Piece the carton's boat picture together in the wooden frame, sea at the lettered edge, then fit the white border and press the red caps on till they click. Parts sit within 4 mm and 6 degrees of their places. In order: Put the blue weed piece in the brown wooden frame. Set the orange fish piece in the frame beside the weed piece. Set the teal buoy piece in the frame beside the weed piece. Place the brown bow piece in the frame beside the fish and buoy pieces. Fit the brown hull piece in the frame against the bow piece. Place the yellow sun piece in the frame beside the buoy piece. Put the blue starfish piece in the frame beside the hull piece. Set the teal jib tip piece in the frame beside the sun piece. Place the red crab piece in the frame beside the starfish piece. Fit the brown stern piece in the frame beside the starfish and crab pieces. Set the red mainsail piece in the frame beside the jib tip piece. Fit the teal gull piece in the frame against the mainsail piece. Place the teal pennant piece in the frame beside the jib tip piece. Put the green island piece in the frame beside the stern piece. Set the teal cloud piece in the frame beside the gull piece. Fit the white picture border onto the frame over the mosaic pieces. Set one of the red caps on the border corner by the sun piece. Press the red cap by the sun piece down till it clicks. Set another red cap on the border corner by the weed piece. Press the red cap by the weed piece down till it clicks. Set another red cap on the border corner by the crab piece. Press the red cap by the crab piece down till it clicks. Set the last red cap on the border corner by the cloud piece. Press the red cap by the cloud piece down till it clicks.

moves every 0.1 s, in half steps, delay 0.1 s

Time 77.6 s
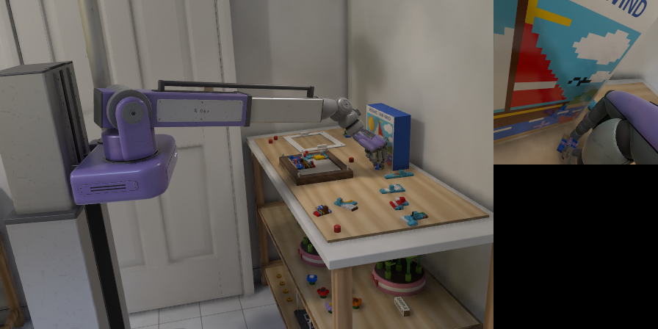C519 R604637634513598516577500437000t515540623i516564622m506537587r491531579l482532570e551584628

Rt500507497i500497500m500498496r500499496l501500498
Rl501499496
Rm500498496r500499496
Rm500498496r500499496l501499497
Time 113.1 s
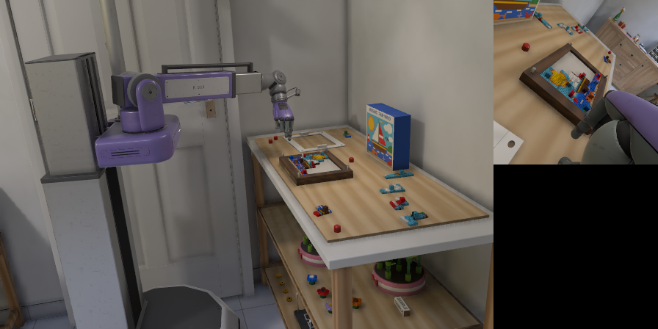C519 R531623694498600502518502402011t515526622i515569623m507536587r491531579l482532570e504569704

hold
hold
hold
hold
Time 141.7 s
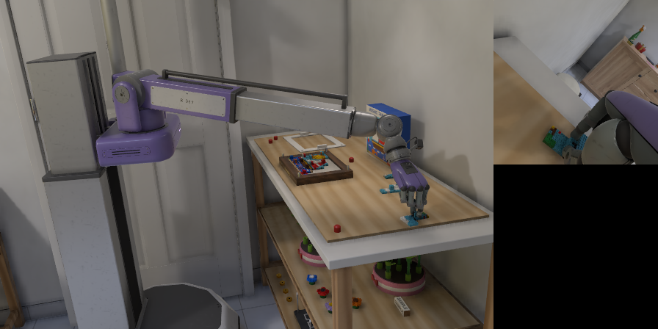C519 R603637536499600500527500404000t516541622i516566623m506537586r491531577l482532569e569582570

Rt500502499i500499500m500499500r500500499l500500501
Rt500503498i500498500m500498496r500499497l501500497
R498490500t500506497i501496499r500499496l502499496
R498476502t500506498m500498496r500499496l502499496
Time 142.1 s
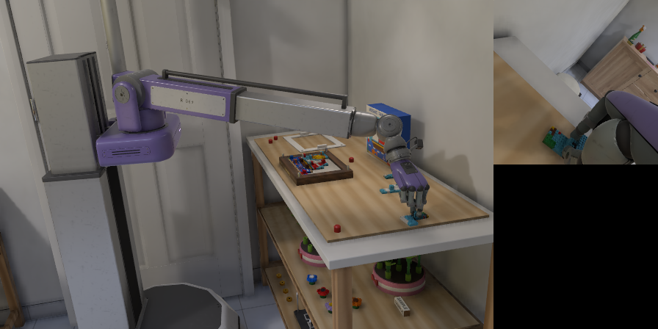C519 R603637536499600500527500404000t516540622i515565623m506536585r491531576l482532568e569582570

R493454511500492500500m500498496r500499496l501500497
R483436527500476500500m501498496r500499496
R474434546500456500500m501498496
R464452561500440498500m500498496r500500497
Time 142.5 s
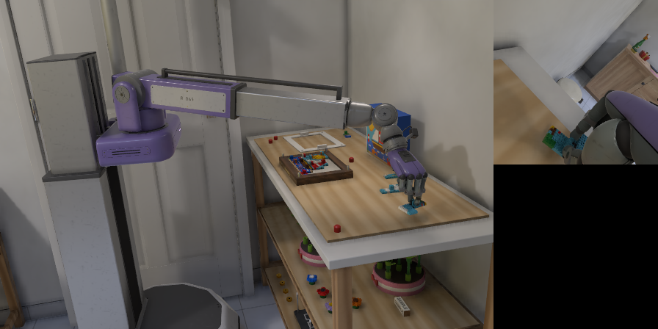C519 R601626541499600500541500409000t516541622i516565622m507535583r492529572l483531564e563573573

R461474571500432498500
R457488572500430500500
R459496573500430500500
R459498573502428500500
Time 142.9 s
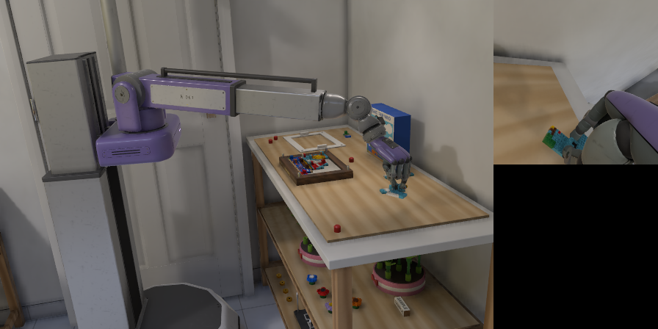C519 R593623555499600499578500437000t516541622i516565622m506534581r492530571l483531564e546570579

R459500573502428500500
R457500572502428500500
R457500570502428500500
R459500571502428500500
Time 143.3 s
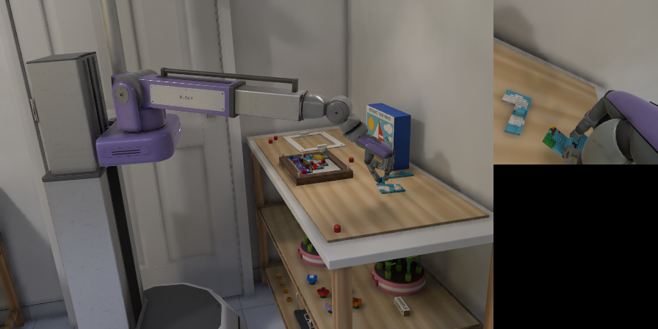C519 R587623567500600499597500474000t516541622i516565622m506534581r492530571l483531564e537570580

R459500573502428500500
R459500573504430500500
R459500574504428500500
R459500574502428500500
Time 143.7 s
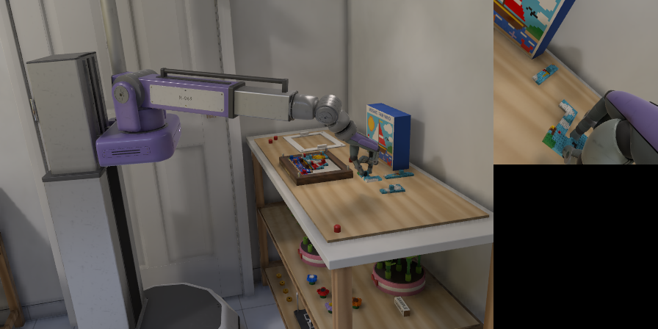C519 R578622583500600499596500528000t516541622i516565622m506534581r492530571l483531564e529570582

R459500574502428502500
R459500573502428502500
R461500573502428502500
R459500573502428502500
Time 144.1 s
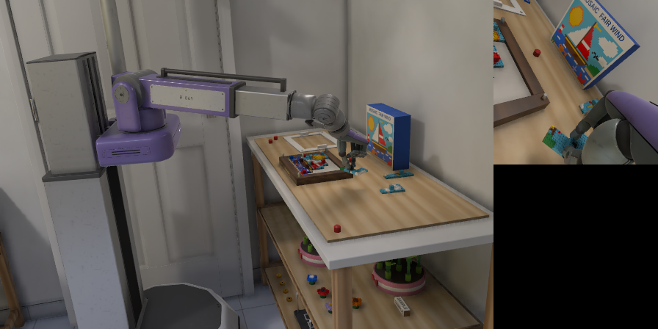C519 R570623598501600499572500570000t516541622i516565622m506534581r492530571l483531564e529569585

R459500573502428502500
R459500573502428502500
R459500573502428502500
R459502574502428502500
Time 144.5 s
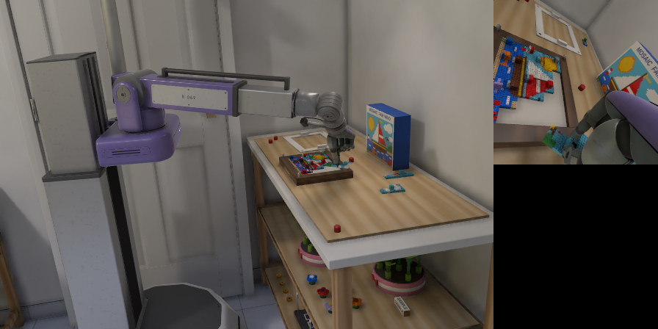C519 R563623612501600499531501595000t516541622i516565622m506534581r492530571l483531564e533569592

R461508571502430504500
R464516565502434504500
R471522552502448502500
R481528532502468502500
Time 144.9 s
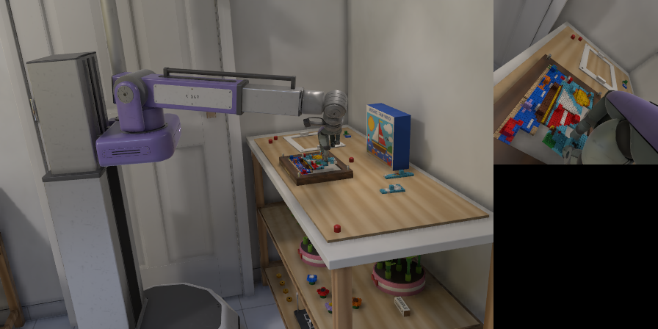C519 R556625625501600500488500599000t516541622i516565622m506534581r492530571l483531564e538572603

R491524513500486502500
hold
hold
R498498500
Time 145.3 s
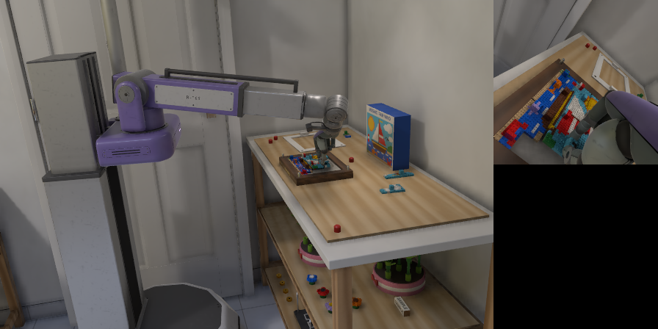C519 R555629627500600500482500598000t516541622i516565622m506534581r492530571l483531564e539575605

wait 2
R498502498500500496500
R498506498499502492500
R498510498499502492500
R498510500
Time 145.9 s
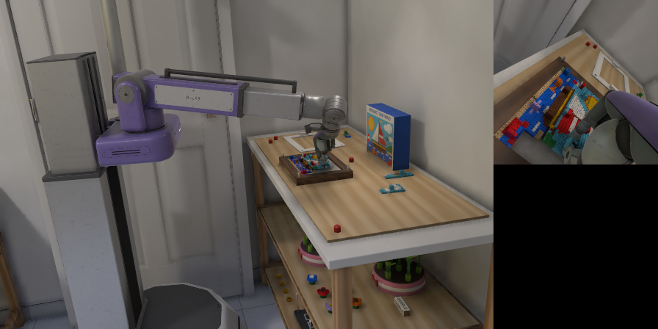C519 R555630627504600499483501598000t516541622i516565622m506534581r492530571l483531564e537575605

R498510500
R498510500
R494506501
R492502503
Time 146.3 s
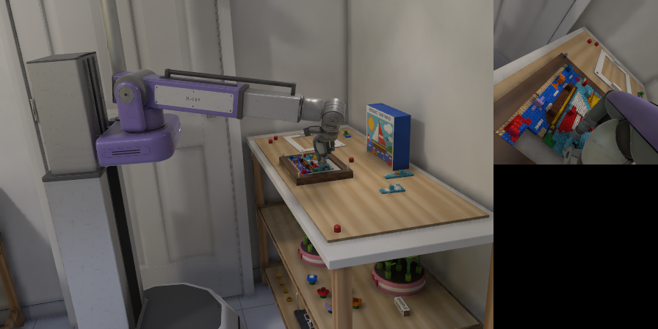C519 R555632627504600499483502598000t516541622i516565622m506534581r492530571l483531564e537577605

R492498503
hold
hold
hold
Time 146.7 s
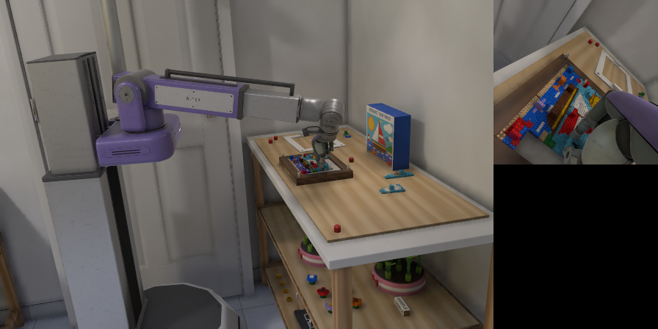C519 R554632627504600499483502598000t516541622i516565622m506534581r492530571l483531564e536577606

Rt500502499i500498500m500500499r500500499
Rt499500500i500501500m500500501r500500499l501500500
Rt500499500m500500501r499500500l499500500
Ri500501500m500499500r499500500l500500501
Rt500499500i500501500m500500499r501500500l500500501
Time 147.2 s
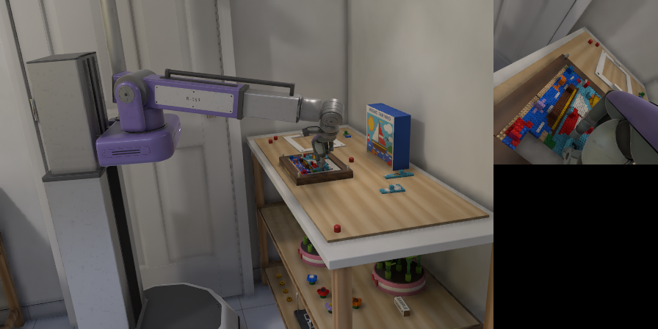C519 R554632628504600499483502598000t516539622i516565622m506534581r491530572l482531563e536577606

Rt500499500i500502500r501500500l501500500
Rt500496500i500504500
Rt500494500i500505501m500500502r499500502l500500502
Rt500491500i499505501m500501503r499501503
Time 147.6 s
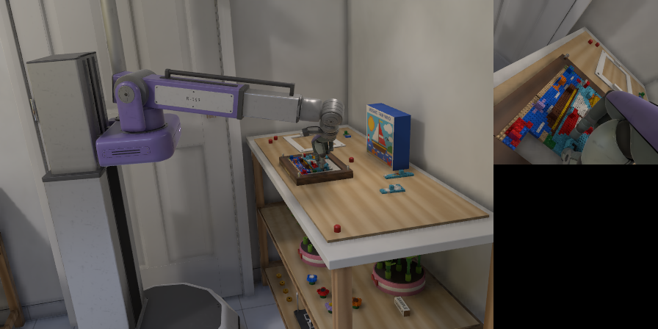C519 R554632628504600499483502598001t515535622i516569623m506534581r492530572l482531564e536577606

Rt500491500m500501504l500501502
Rm500501503r500501503l500501502
Rm500501503r500501503l500501502
Ri500499500l500501502
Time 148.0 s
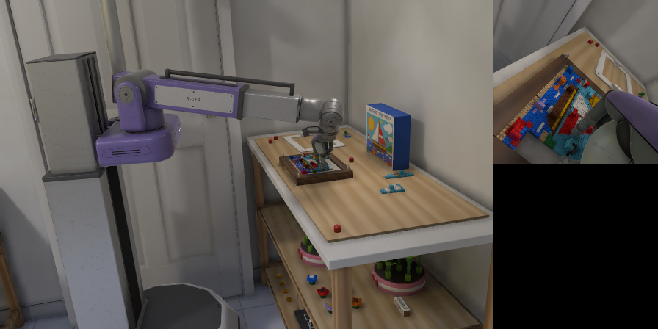C519 R554632628504600499483502598012t515527622i515572623m506535585r491531576l482532566e536577606

Ri500498500l500500504
Ri500497500
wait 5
R500482500
R504468498500504500500
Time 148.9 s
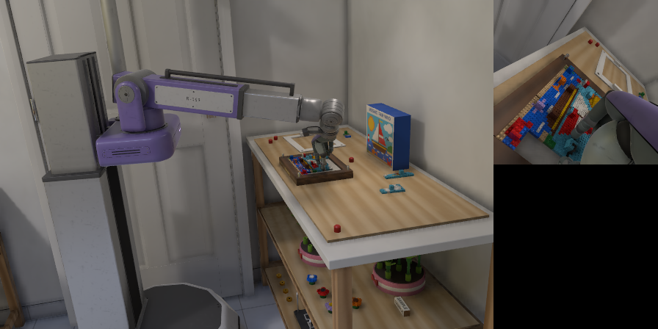C519 R554632628504600499483502598011t515527622i515569623m506536586r491532578l482532570e536577606

R525456494500520500500
R551456487500540500500
R576468483500556500500
R590482480502566500500
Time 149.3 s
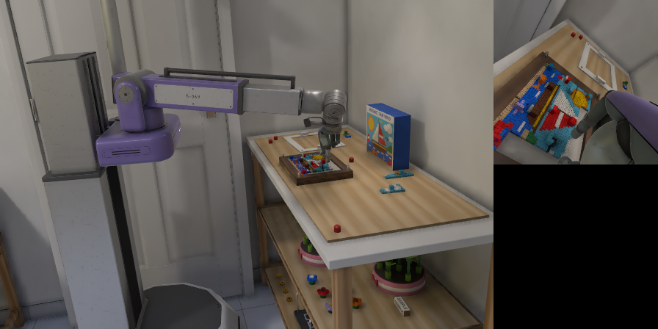C519 R563624626503600498505502600011t515527622i515569623m506536586r491532578l482532570e539570603

R596492479502570500500
R597496477502572500500
R597498477500572500500
R595498477502572500500
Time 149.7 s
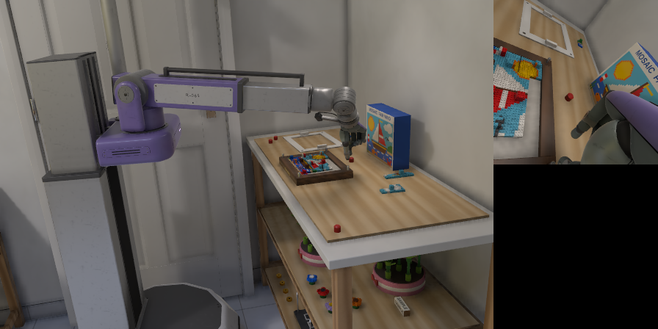C519 R579623622501600498545501589011t515527622i515569623m506536586r491532578l482532570e544569601

R595498477502572498500
R595500477500572498500
R596502479500572498500
R594504481500570498500
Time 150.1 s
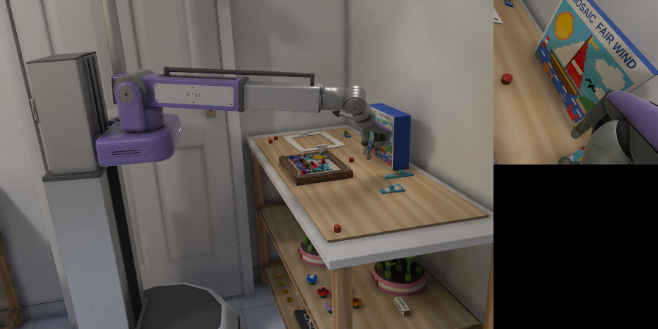C519 R601623617499600499585501552011t515527622i515569623m506536586r491532578l482532570e555570604

R588514480500566496500
R578524481500560496500
R553532487500542498500
R527532492498522498500
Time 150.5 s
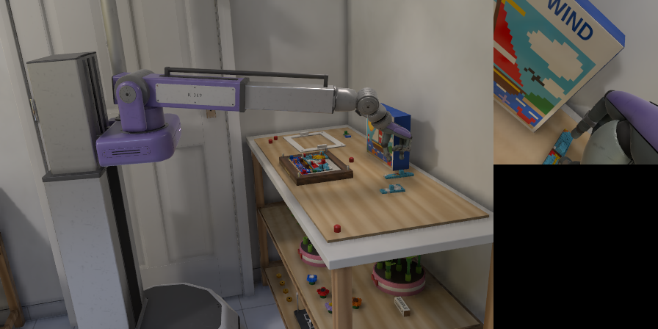C519 R616627614499600501599501516011t515527622i515569623m506536586r491532578l482532570e565574608

R508520497498508498500
hold
R498500500
hold
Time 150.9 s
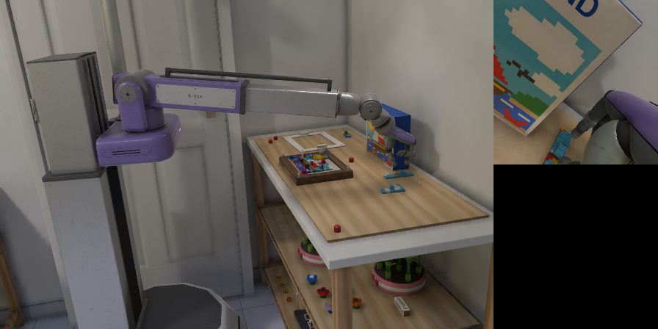C519 R617630613500600500599500513011t515527622i515569623m506536586r491532578l482532570e565576609

hold
hold
R498514500500502500500t500502500i500496500
R500528502t500505500i501493499
R500532502
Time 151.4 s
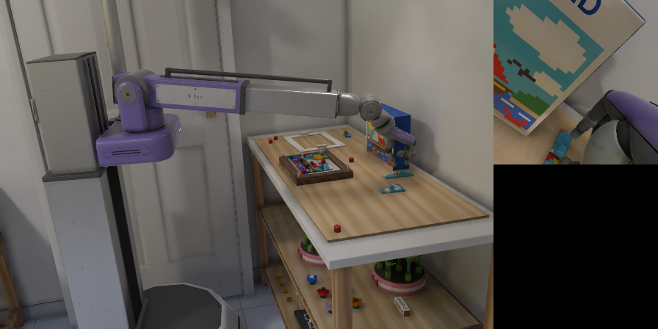C519 R617631613500600500599500512010t515527622i515568623m506536586r491532578l482532570e565577609

R500522502t499505500
R498512500t500505500i500501500
Rt500505500
Rt500504500
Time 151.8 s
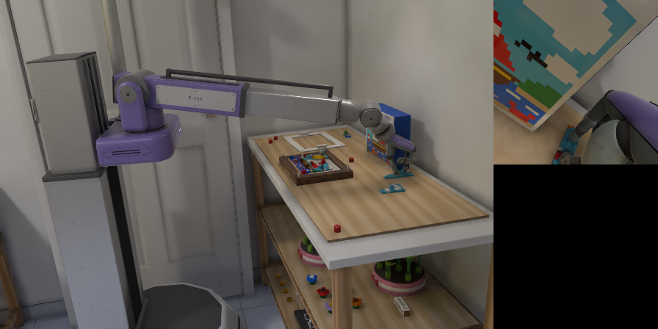C519 R618636614500600500599500512001t515534622i516563622m506536586r491532578l482532570e566582610

Rt499504500i499502501
R498498500t500504500i499503501
Rt500505500i499505501
Rt500505500
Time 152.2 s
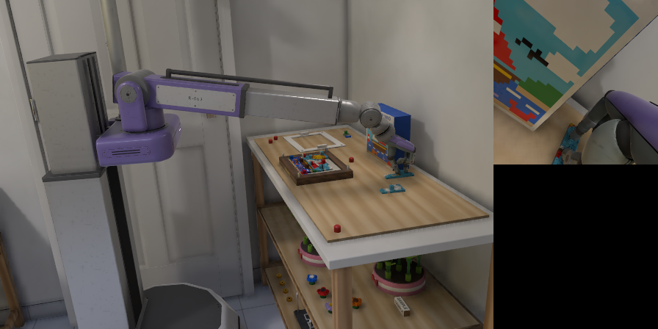C519 R618637614500600500599500512000t515538622i515566623m506536587r491532578l482532570e566582610

Rt500505499i500503500
Rt500504498i501493499m500499499r500499499l501500500
Rt500504498i501492499m500498496r500499496l501500497
Rt500504498l501499497
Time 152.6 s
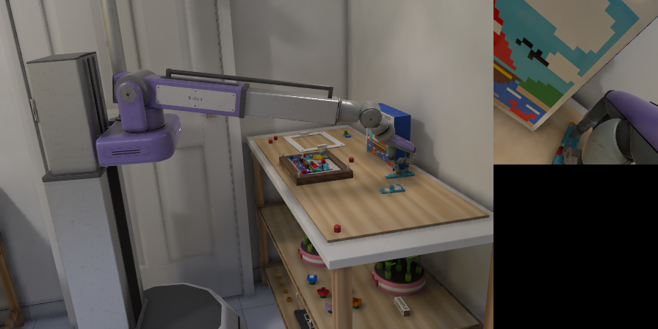C519 R618637614500600500599500512000t515541622i515568623m506537587r491531578l482532570e566582610

Rm500498496r500499496l501499497
Ri500497500m500498496r500499496l501500497
R498488500m501498496r500499496
R498474500m501498496l501500498
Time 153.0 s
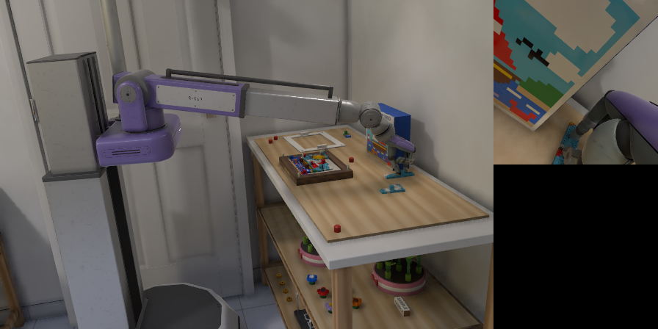C519 R618637614500600500599500512000t515540622i515565623m506535583r492530573l482531565e566582610

R484454504
R458436514
R425434525
R394452534
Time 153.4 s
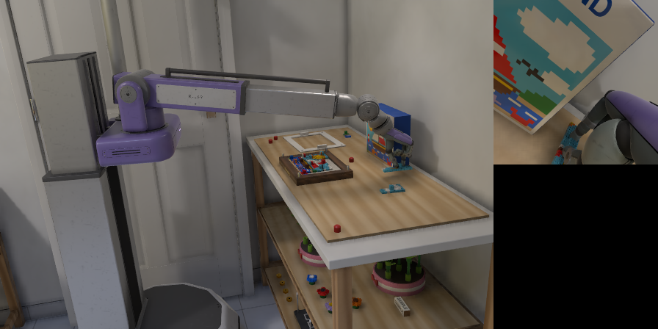C519 R613627616500600500599500512000t516540622i515564622m507535581r492530572l483531564e558573612

R380474539500494500500
R378490539500482502500t500506498m500499497r500500498
R396498536500464502500
R415500532502444502500
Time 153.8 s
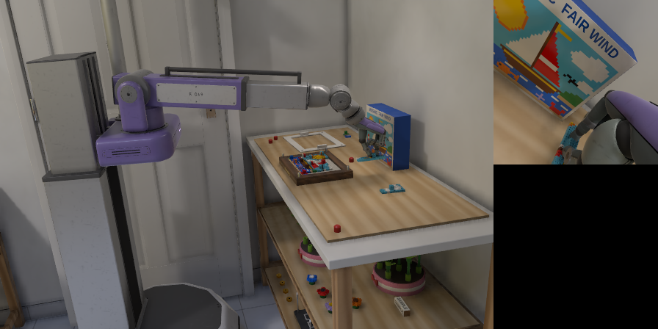C519 R593622622501600499599500516000t516540622i515564622m507534581r492530571l483531564e541570617

R435500530502432500500
R445500529502426500500
R453498532500426502500
R459498534502426502500
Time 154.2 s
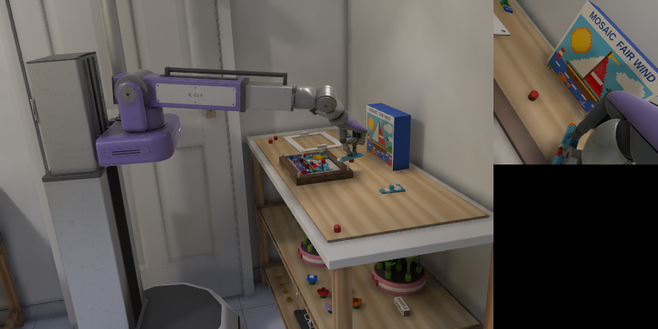C519 R577623630501600499580500560000t516540622i515564622m507534580r492530571l483531563e532570614

R467498535502426502500
R471500533502426500500
R473502536502424500500
R473504536502424502500
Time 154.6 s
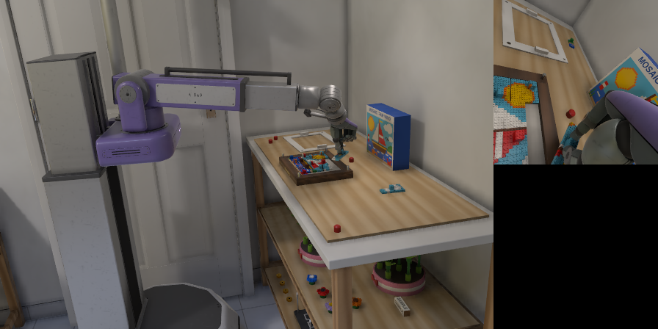C519 R571623637501600499542500591000t516540622i515564622m507534580r492530571l483531563e538570614

R473508536500428502500
R473514532500432502500
R476522524502446502500
R485526515502464502500
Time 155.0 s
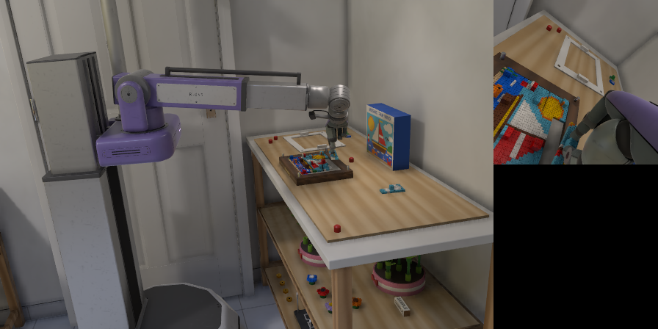C519 R565625644500600499496501600000t516540622i515564622m507534580r492530571l483531563e545572619

R491522507502482500500
R496512502500494500500
hold
hold
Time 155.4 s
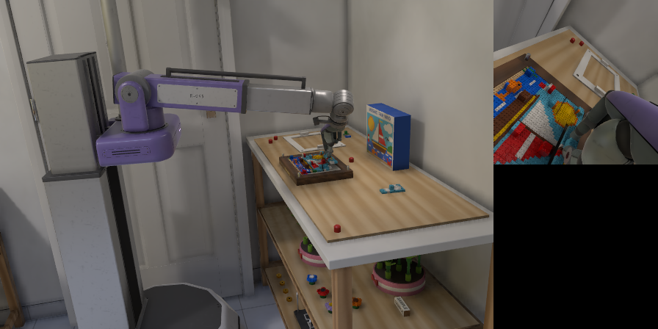C519 R564629645500600500484500599000t516540622i515564622m507534580r492530571l483531563e547575620

hold
hold
R500502500504498500500
R500508500506494501500
R500512498506496501500
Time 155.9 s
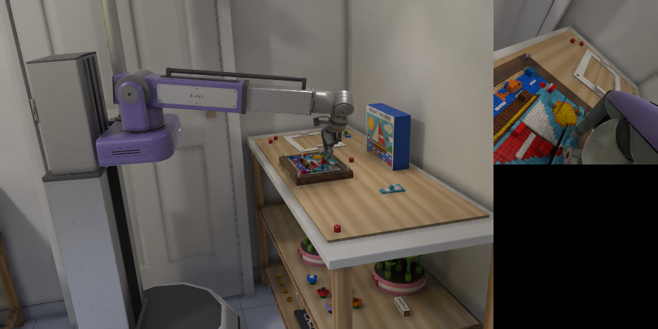C519 R564629646500600501484499599000t516540622i515564622m507534580r492530571l483531563e547575620

R498512498
R498508498
R498506500
R498504502
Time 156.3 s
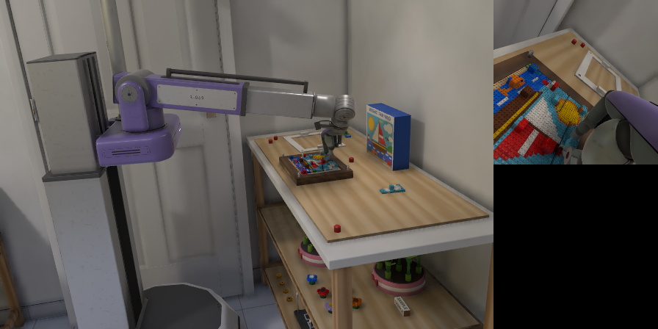C519 R564632646500600503482497598000t516540622i515564622m507534580r492530571l483531563e548578619

R497500506
hold
R498498502
hold
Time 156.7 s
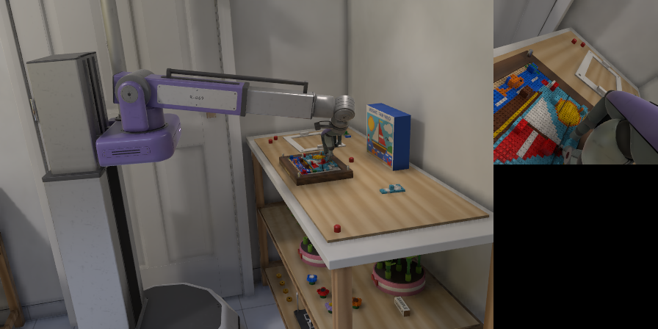C519 R564632646500600503482497598000t516540622i515564622m507534579r492530571l483531563e548578620

hold
Rt500502499i500499500m500500499r500500499
Rt500501500i500501500m500500501r500500499l500500499
Rt500499500m500500501r499500500l499500500
Ri500501500m500499500r499500500l500500501
Rt500499500i500501500m500500499r500500501l501500501
Rt500499500i500502500r501500500l501500500
Rt500495500i500505501m500501500l501500500
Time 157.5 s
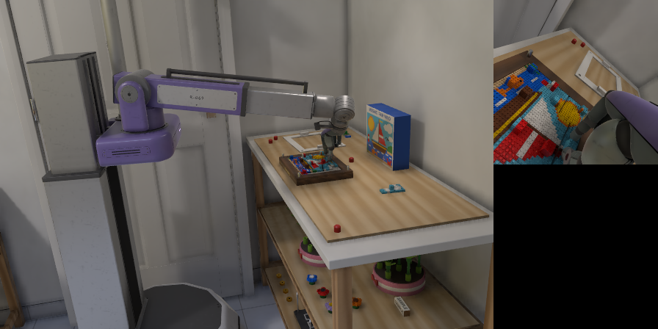C519 R564632646500600503482497598000t516538622i515565623m507534580r491530571l482531563e548579620

Rt500486499i500507500m500501503r500501503l500501502
Rt500485499m500501505
Ri500501500m500501505l500501502
Rt500498501i500499500m500501504r499501504l500501505
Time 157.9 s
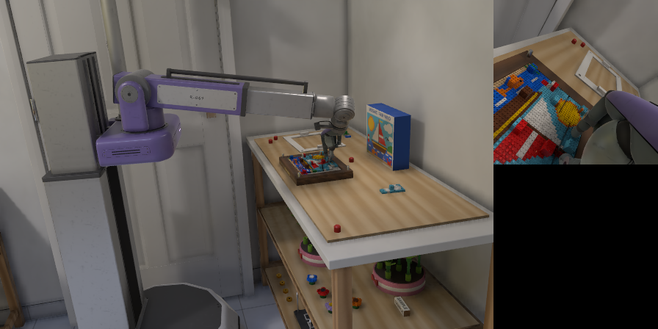C519 R564632646500600503482497598011t516527621i515572623m507535582r492530574l482531565e548579620

Ri500498500l500501505
Rt500503501i500498500l500501502
Rl500500502
hold
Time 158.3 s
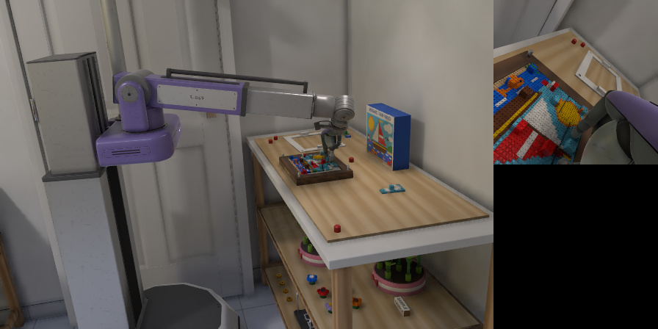C519 R564632646500600503482497598012t515525622i516569623m507536586r491531578l482532569e548578620

Rt499502499m500500501
hold
hold
hold
Rt500499500
R498498498
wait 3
R498484498
R500468504500502500500
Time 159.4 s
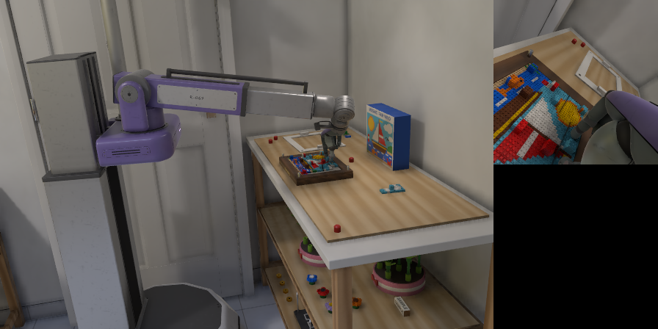C519 R564632646500600503482497598011t515526622i516569623m507536587r491531578l482532570e548579620

R511454533500516500500
R522452568500534500500
R532466603500550500500
R539482622498562500500
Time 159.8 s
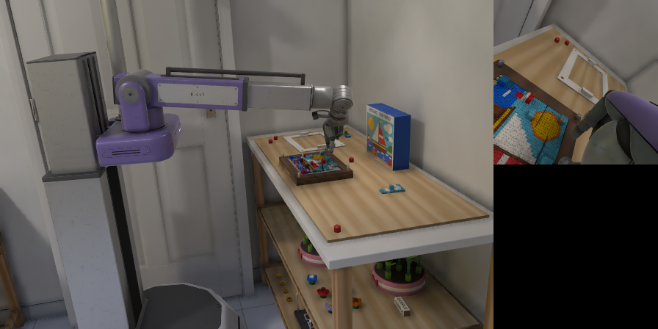C519 R568623658500600503502497600011t515526622i516569623m507536587r491531578l482532570e546571629

R542494632498566498500
R542496632500568498500
R542498634500568498500
R542498630500568498500
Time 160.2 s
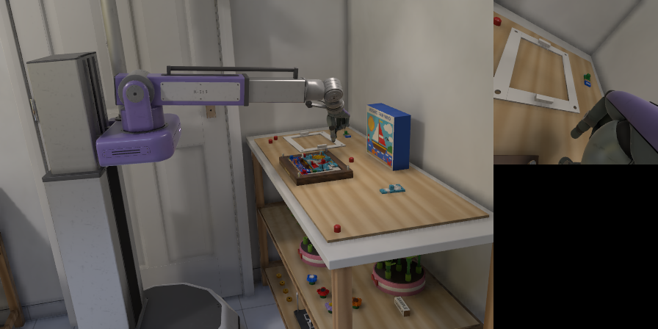C519 R575623680500600501540499592011t515526622i516569623m507536587r491531578l482532570e543570646

R542498632500568498500
R542496632500568498500
R544496633500566498500
R544498635500566498500
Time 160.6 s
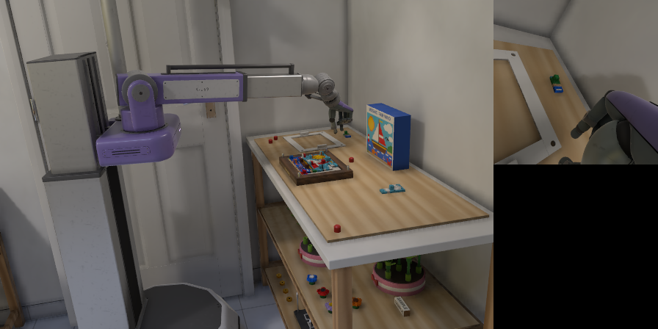C519 R585623709499600500580501560011t515526622i516569623m507536587r491531578l482532570e542570680

R544500635500566498500
R542502630500566498500
R539512620500562498500
R534524606500554498500
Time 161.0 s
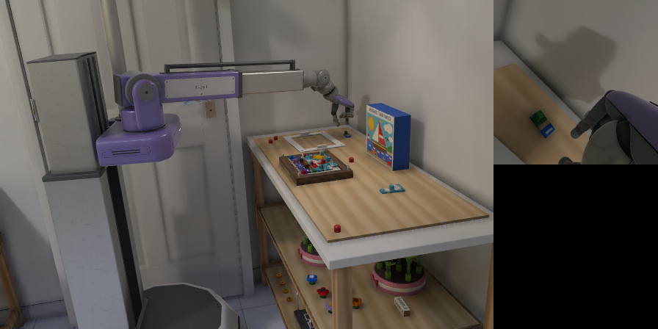C519 R594624735499600500598501521011t515526622i516569623m507536587r491531578l482532570e547571712

R522532568500536498500
R511532533500518498500
R501520508
hold
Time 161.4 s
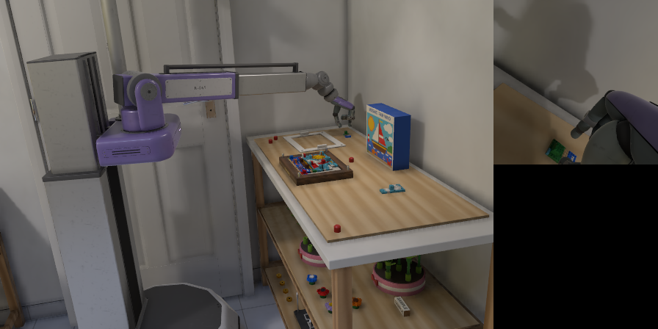C519 R598630744500600500600500504011t515526622i516569623m507536587r491531578l482532570e549576725

hold
R498496498500500500500
hold
R500506500t500503500i500495499
R500522504t500504500i500493499
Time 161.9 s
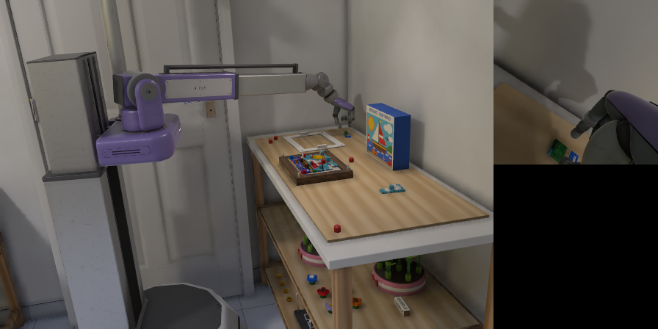C519 R597631744500600500600500504010t515527622i516568623m507536587r491531578l482532570e549577725

R500530504t500504500i500496499
R498528502t500504500i500499500
R498516500t500503500i500501500
R498506500t500503500i500501500
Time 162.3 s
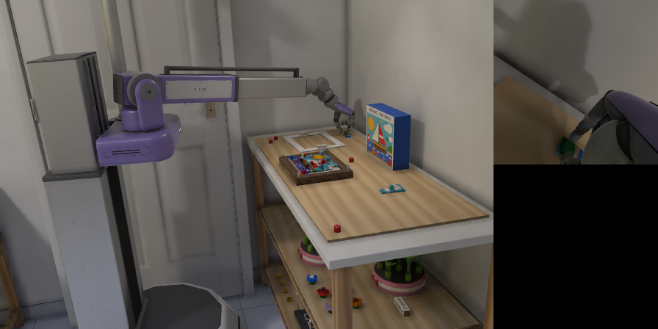C519 R598636745500600500600500504003t515531622i516564622m507536587r491531578l482532570e549581726

R498500498t500504500
R498498498t500504500i500501500
Rt500504500i500502500
Rt500503500
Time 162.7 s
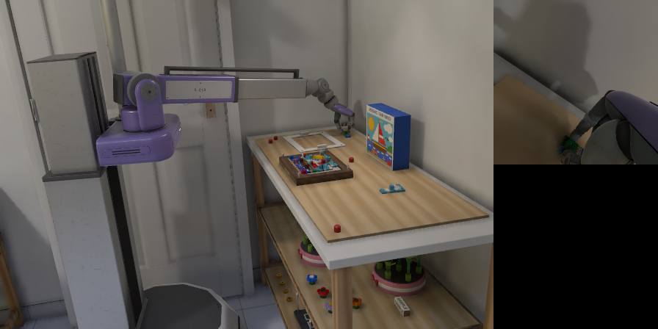C519 R598637745500600500600500504000t515536622i516565622m507536587r491531578l482532570e549582726

Rt500503500
Rt500503501i499502501
Rt500503500i499507501
Rt500504500
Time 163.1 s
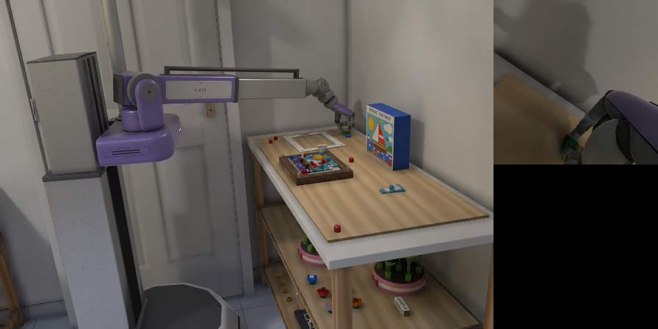C519 R598637745500600500600500504000t515538622i515567623m507536587r491531578l482532570e549582726

Rt500505499i500504500
Rt500503500i500499500
Rt500504498i501490499m500499498r500499498l501500499
Rt499502499i500496500m500499499r500500499l500501501
